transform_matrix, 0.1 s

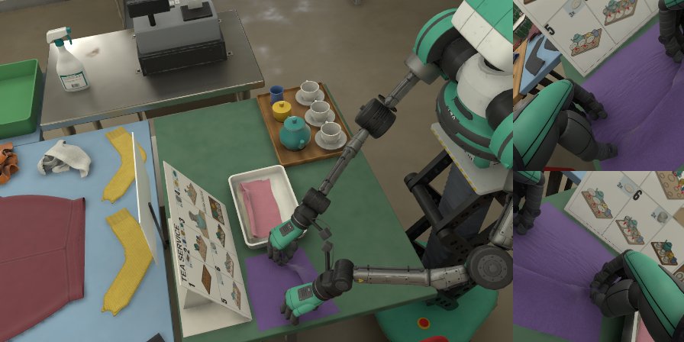R 591 70 13, 6 11 -99, 99 12 7, 0, tips 17 43 121, 21 56 124, 4 55 123, -13 54 121, -28 56 110. L 595 232 15, 2 -5 -100, -99 13 -3, 42, tips 15 -2 124, 21 -55 126, 4 -62 125, -13 -55 122, -28 -57 109. Base. Camera 760 861 1282, -10 -67 -73, -97 22 -7
right matrix: -0.127 0.990 0.057 0.591 0.987 0.120 0.107 0.070 0.099 0.070 -0.993 0.013; gripper: 0.000; thumb: 0.017 0.043 0.121; index: 0.021 0.056 0.124; middle: 0.004 0.055 0.123; ring: -0.013 0.054 0.121; little: -0.028 0.056 0.110
left matrix: -0.129 -0.991 0.024 0.595 -0.991 0.127 -0.049 0.232 0.045 -0.030 -0.999 0.015; gripper: 0.042; thumb: 0.015 -0.002 0.124; index: 0.021 -0.055 0.126; middle: 0.004 -0.062 0.125; ring: -0.013 -0.055 0.122; little: -0.028 -0.057 0.109
base: 0.000 0.000 0.000

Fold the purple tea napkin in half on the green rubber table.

right matrix: -0.125 0.991 0.054 0.593 0.987 0.119 0.107 0.069 0.099 0.066 -0.993 0.009; thumb: 0.016 0.052 0.118; index: 0.020 0.047 0.121; middle: 0.004 0.053 0.123; little: -0.028 0.055 0.110
left matrix: -0.130 -0.991 0.043 0.601 -0.990 0.127 -0.057 0.232 0.051 -0.050 -0.997 0.011; gripper: 0.025; thumb: 0.015 -0.007 0.124; index: 0.021 -0.049 0.125; middle: 0.004 -0.058 0.125; ring: -0.013 -0.050 0.122; little: -0.027 -0.052 0.109
